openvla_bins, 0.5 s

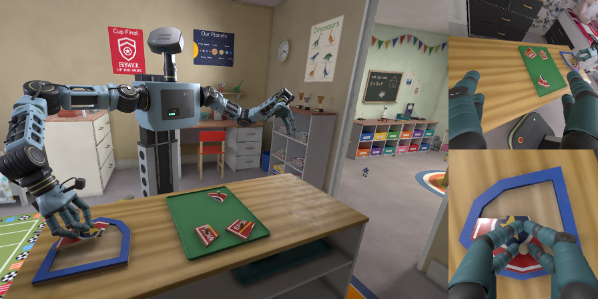R -396 217 583, 42 85 33, 13 30 -95, 0, tips 19 -6 131, 19 7 131, -19 13 131, -19 -12 131. L 258 -119 985, -27 74 -62, -88 -45 -14, 112, tips 19 66 131, 19 -66 131, -19 -66 131, -19 66 131. Base. Camera 1241, 3 -95 -30

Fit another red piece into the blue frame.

128 130 128 128 128 128 0 128 128 128 128 128 128 128 128 128 128 128 128 128 128 128 128 128 128 255 128 128 128 128 128 128 128 128 128 128 128 128 128 128 128
